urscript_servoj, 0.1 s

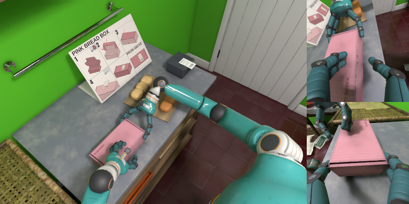R joints 71 42 -12 76 -82 85 -153, 604 -105 57, 0 85 -53, 100 0 0, 118, tips 0 -68 145, 12 66 147, -12 67 147. L joints 82 59 -46 112 -99 53 -123, 537 5 83, 24 -72 -65, -94 0 -35, 52, tips 0 35 146, 12 -33 147, -12 -36 146. Torso joints 343. Base. Camera 224 245 916, 37 -48 -79, -79 -61 0
servoj([1.2394, 0.7271, -0.2143, 1.3248, -1.4328, 1.4757, -2.6703]) # right
rq_move(17) # right
set_thumb([0.000, -0.068, 0.145]) # right
set_index([0.012, 0.066, 0.147]) # right
set_middle([-0.012, 0.067, 0.147]) # right
servoj([1.4362, 1.0221, -0.7997, 1.9597, -1.7244, 0.9165, -2.1521]) # left
rq_move(150) # left
set_thumb([0.000, 0.035, 0.146]) # left
set_index([0.012, -0.033, 0.147]) # left
set_middle([-0.012, -0.036, 0.146]) # left
set_torso([0.343])
set_base([0.000, 0.000, 0.0000])

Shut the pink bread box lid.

servoj([1.2381, 0.7279, -0.2139, 1.3278, -1.4344, 1.4728, -2.6646]) # right
rq_move(7) # right
set_thumb([0.000, -0.070, 0.146]) # right
set_index([0.012, 0.071, 0.147]) # right
set_middle([-0.012, 0.071, 0.147]) # right
servoj([1.4295, 1.0183, -0.8039, 1.9574, -1.7291, 0.9111, -2.1549]) # left
rq_move(158) # left
set_middle([-0.012, -0.028, 0.146]) # left
